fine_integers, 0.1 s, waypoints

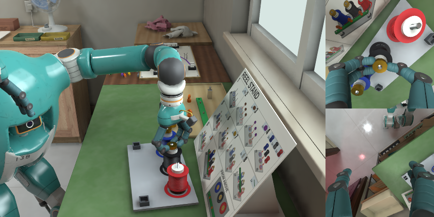R 378 -223 280, 0 0 -100, 0 100 0, 126, tips 0 -75 146, 12 74 147, -12 74 147. L 588 137 84, 0 0 -100, -24 -97 0, 20, tips 0 21 129, 12 -16 130, -12 -16 130. Base. Camera 1009 -551 628, -49 74 -46, 84 54 -2
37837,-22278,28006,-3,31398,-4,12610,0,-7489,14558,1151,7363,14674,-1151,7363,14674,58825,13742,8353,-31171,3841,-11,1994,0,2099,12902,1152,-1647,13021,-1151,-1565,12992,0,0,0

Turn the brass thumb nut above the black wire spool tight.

37865,-22273,27998,-4,31400,-6,12610,0,-7487,14560,1151,7360,14675,-1152,7360,14675,58855,13708,8443,-30868,5801,-14,443,0,449,11952,1151,-247,12321,-1151,-215,12292,-53,20,3
